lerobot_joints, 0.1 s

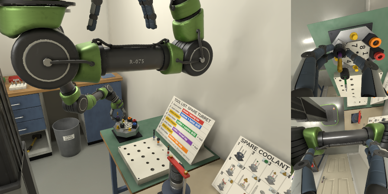R joints 0 79 129 0 111 0, 257 -223 1616, 0 0 -100, 100 0 0, 126, tips 0 -75 146, 12 74 147, -12 74 147. L joints 47 15 72 37 -71 110, 468 547 919, -1 0 -100, 96 -27 -1, 27, tips 0 24 145, 12 -22 147, -12 -19 146. Torso joints 812. Base. Camera 85 -691 1639, 41 82 -39, 90 -44 0
{"right_j1.pos": 0.5, "right_j2.pos": 79.2, "right_j3.pos": 129.5, "right_j4.pos": 0.3, "right_j5.pos": 111.3, "right_j6.pos": -0.2, "right_grip.pos": 100, "right_thumb_x.pos": 0.0, "right_thumb_y.pos": -74.9, "right_thumb_z.pos": 145.6, "right_index_x.pos": 11.5, "right_index_y.pos": 73.6, "right_index_z.pos": 146.7, "right_middle_x.pos": -11.5, "right_middle_y.pos": 73.6, "right_middle_z.pos": 146.7, "left_j1.pos": 47.3, "left_j2.pos": 14.6, "left_j3.pos": 72.2, "left_j4.pos": 37.0, "left_j5.pos": -70.8, "left_j6.pos": 109.6, "left_grip.pos": 21, "left_thumb_x.pos": 0.0, "left_thumb_y.pos": 24.1, "left_thumb_z.pos": 145.5, "left_index_x.pos": 11.5, "left_index_y.pos": -21.6, "left_index_z.pos": 146.7, "left_middle_x.pos": -11.5, "left_middle_y.pos": -18.5, "left_middle_z.pos": 146.5, "t1.pos": 812.0, "forward.pos": 0.0, "left.pos": 0.0, "turn_left.pos": 0.0}

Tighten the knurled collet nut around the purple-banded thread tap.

{"right_j1.pos": 0.5, "right_j2.pos": 79.2, "right_j3.pos": 129.5, "right_j4.pos": 0.4, "right_j5.pos": 111.4, "right_j6.pos": -0.2, "right_grip.pos": 100, "right_thumb_x.pos": 0.0, "right_thumb_y.pos": -74.8, "right_thumb_z.pos": 145.6, "right_index_x.pos": 11.5, "right_index_y.pos": 73.6, "right_index_z.pos": 146.8, "right_middle_x.pos": -11.5, "right_middle_y.pos": 73.6, "right_middle_z.pos": 146.8, "left_j1.pos": 48.1, "left_j2.pos": 22.1, "left_j3.pos": 61.4, "left_j4.pos": 39.4, "left_j5.pos": -90.9, "left_j6.pos": 78.6, "left_grip.pos": 20, "left_thumb_x.pos": 0.0, "left_thumb_y.pos": 23.9, "left_thumb_z.pos": 145.1, "left_index_x.pos": 11.5, "left_index_y.pos": -21.9, "left_index_z.pos": 146.0, "left_middle_x.pos": -11.5, "left_middle_y.pos": -15.7, "left_middle_z.pos": 146.4, "t1.pos": 811.9, "forward.pos": 0.0, "left.pos": 0.1, "turn_left.pos": 0.0}
